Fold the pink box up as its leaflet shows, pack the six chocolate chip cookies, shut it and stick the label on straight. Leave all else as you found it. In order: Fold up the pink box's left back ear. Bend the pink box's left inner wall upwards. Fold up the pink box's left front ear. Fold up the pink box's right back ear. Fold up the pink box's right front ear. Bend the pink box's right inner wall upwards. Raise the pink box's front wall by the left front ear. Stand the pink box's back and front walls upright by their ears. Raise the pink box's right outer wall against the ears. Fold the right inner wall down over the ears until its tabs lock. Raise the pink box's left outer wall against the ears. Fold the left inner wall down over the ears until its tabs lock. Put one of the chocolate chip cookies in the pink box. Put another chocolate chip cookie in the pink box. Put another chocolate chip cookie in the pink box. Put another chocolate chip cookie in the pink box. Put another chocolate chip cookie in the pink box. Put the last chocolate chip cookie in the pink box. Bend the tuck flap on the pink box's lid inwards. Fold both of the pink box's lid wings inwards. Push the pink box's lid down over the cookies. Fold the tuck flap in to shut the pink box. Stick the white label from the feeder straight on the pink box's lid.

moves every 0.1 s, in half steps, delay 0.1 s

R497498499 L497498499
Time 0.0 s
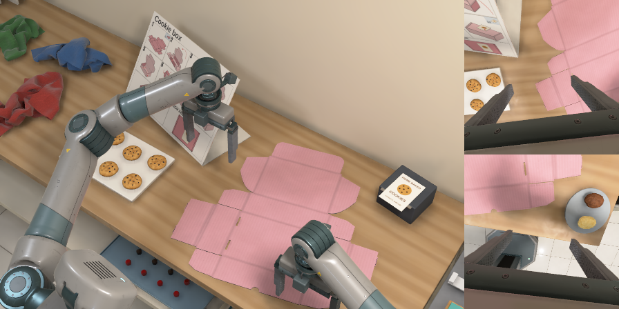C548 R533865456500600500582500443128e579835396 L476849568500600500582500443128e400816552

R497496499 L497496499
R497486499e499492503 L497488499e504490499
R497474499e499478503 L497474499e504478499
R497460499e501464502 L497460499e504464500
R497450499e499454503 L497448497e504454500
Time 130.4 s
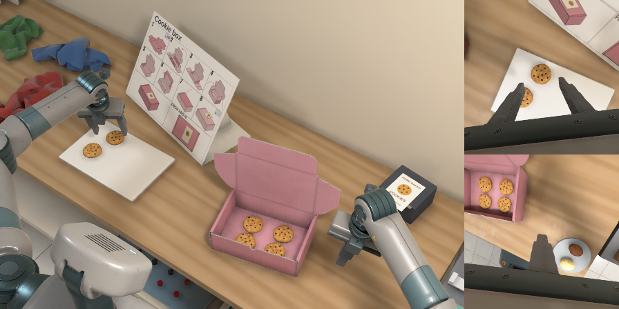C548 R556855480485598515591520463000e593811392 L398877614502595530600500493076e348804523

hold
hold
hold
hold
hold
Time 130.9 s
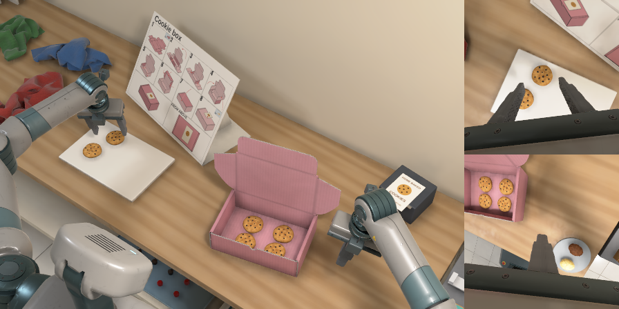C548 R556855480485598515591520464000e593811392 L398878613502595531600500493076e348804523

hold
L502496495
hold
hold
hold
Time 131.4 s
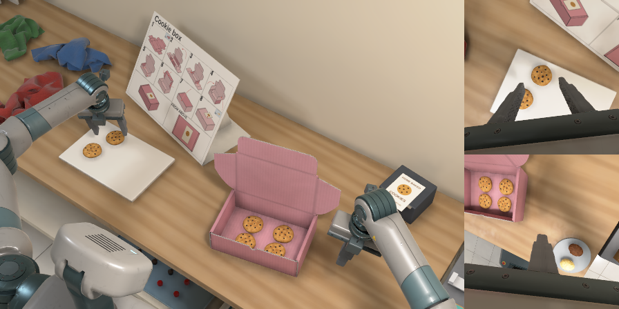C548 R556855480485598515591520464000e593811392 L398877613502595531600500493076e348804523

L504528516
L505556530
L504572528
L501562515
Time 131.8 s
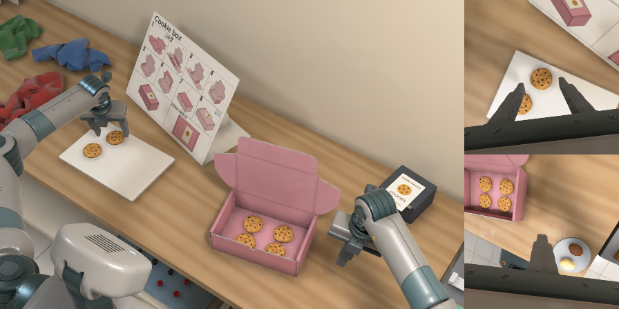C548 R556855480485598515591520463000e593811392 L399885617502595531600500493076e354808524

L501536502
hold
hold
L499498496500500500497
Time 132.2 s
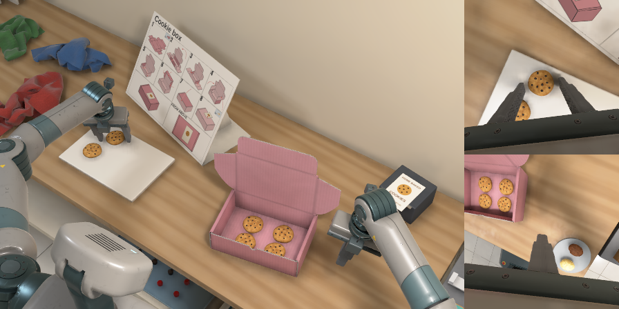C548 R556855480485598515591520464000e593811392 L399890618502595531600500493076e355810524

L499500498500500500496
L499500498500500500497
hold
L501498497500500500497
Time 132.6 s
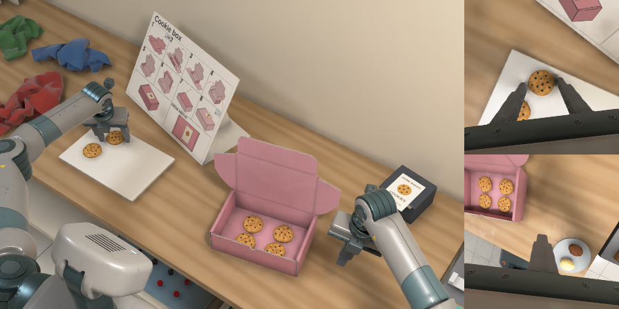C548 R556855480485598515591520464000e593811392 L399890618502595531600500493070e355810524

hold
L501498497500500500497
hold
L499498498500500500497
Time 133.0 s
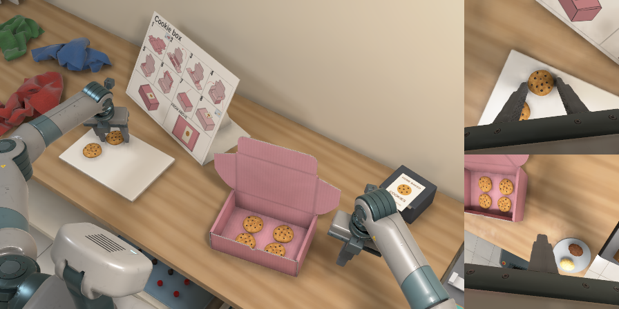C548 R556855480485598515591520464000e593811392 L399890618502595531600500493064e356810524

hold
L499498498500500500497
hold
L499498496502500499497
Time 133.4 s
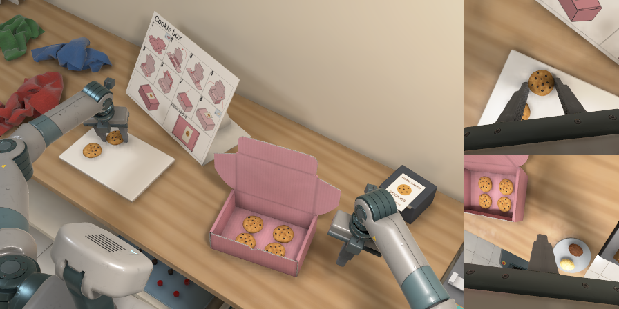C548 R556855480485598515591520464000e593811392 L399890618502595530600500493058e356810524

hold
hold
hold
L500440496
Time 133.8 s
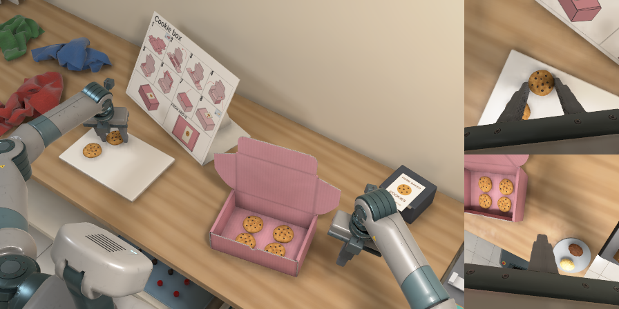C548 R556855480485598515591520464000e593811392 L399890618502595531600500493057e355810524

L506386487
L528354462500502500500e471436502
L552374429498504501500e475444501
L589418402496508501500e493462503
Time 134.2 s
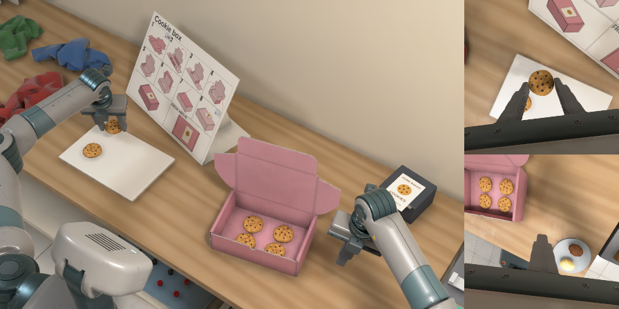C548 R556855480485598515591520464000e593810392 L403871613502595531600500493057e349802523

L614456393494510502500e515482507
L631484389494510500500e537496514
L633496386494510500500
L627498378494510500500
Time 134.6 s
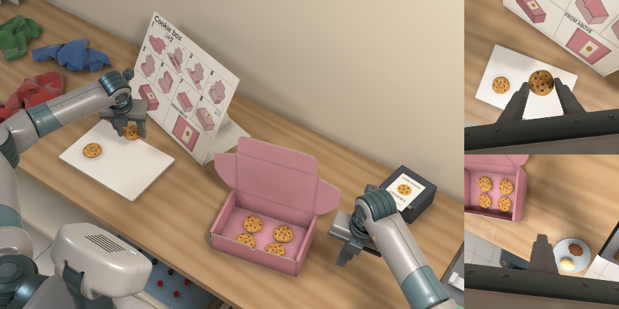C548 R556855480484598515591520463000e593811392 L421865597503596529599501488057e350799524

L617498367494512500500
L606498356494512500500
L596500351494512500500e542506510
L595500349494510500500e558506512
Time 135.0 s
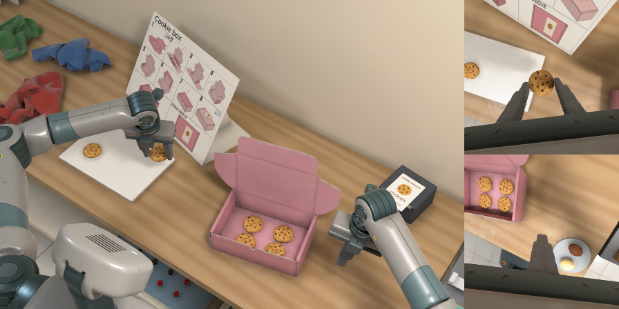C548 R556855480485598515591520464000e593811392 L442865571505596527598501481057e358801526

L599502354494510500500e571506514
L614502365494510500500e595512515
L626504380492512501500e616512514
L639502397493512503500
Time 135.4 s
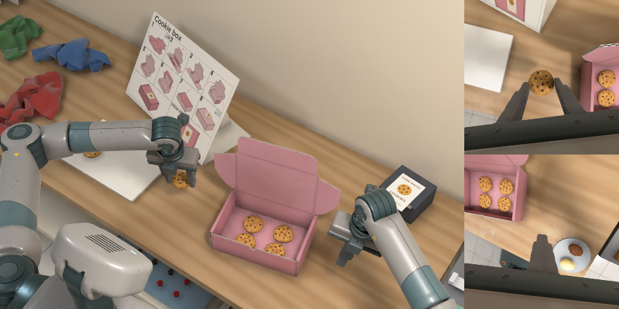C548 R556855480485598515591520464000e593811392 L461866548506597523597501475057e372802529

L647502409494510502500
L653504417496510500500
L655504423496510500500e658508483
L656504427496512500500e657506473
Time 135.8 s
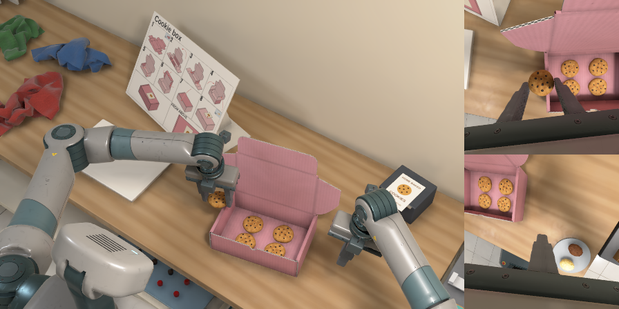C548 R556855480484598515591520464000e593811392 L487867534506598520595501469057e399804528

L657504428496510500500e663498462
L657506428496510500500
L648506434496510500500
L602504453
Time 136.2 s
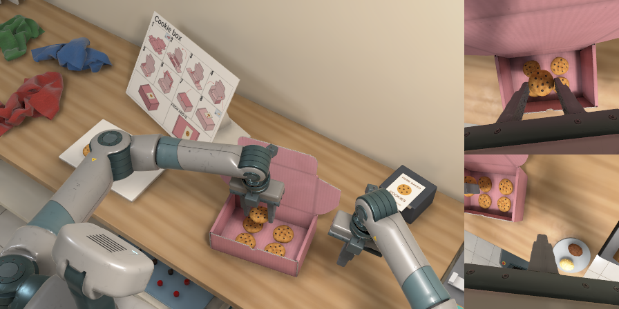C548 R556855480484598515591520464000e593810392 L515868522506599516593501463057e426804521

L551500477
hold
hold
hold
